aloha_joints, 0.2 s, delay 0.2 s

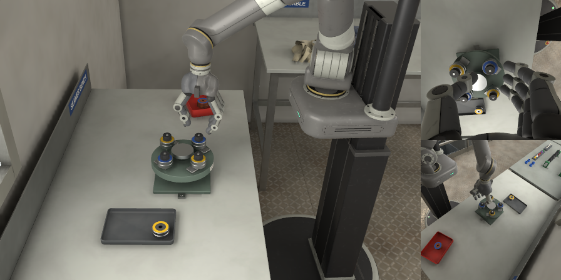R joints -72 33 -72 124 24 62 151, 479 82 180, 1 0 -100, -98 21 0, 54, tips 0 -40 176, 30 35 178, 0 37 178, -30 34 178. Torso joints 824. Camera 547 1300 949, -7 -82 -57, -100 7 2
[-1.250, 0.572, -1.265, 2.157, 0.419, 1.079, 2.627, 0.36, 0.000, -0.040, 0.176, 0.030, 0.035, 0.178, 0.000, 0.037, 0.178, -0.030, 0.034, 0.178, 0.824]

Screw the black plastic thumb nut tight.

[-1.497, 0.324, -1.461, 2.154, 0.077, 1.153, 2.463, 0.77, 0.000, -0.072, 0.176, 0.030, 0.070, 0.178, 0.000, 0.070, 0.178, -0.030, 0.070, 0.179, 0.824]
